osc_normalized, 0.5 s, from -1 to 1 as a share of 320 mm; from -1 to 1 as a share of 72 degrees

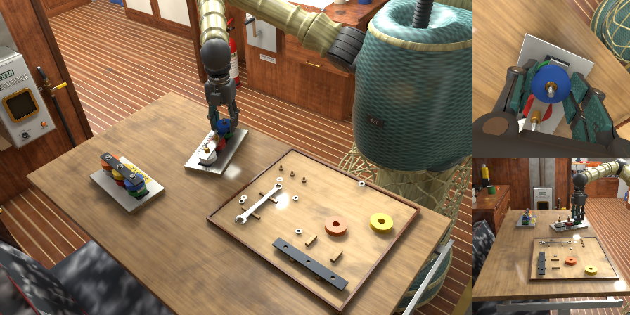R 560 -295 917, 0 0 -100, -56 83 -1, 48. Camera 1128 587 1653, -43 -63 -64, -78 62 -9

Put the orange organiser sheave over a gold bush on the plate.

[0.001, 0.001, 0.006, 0.003, 0.006, 0.000, -0.15]
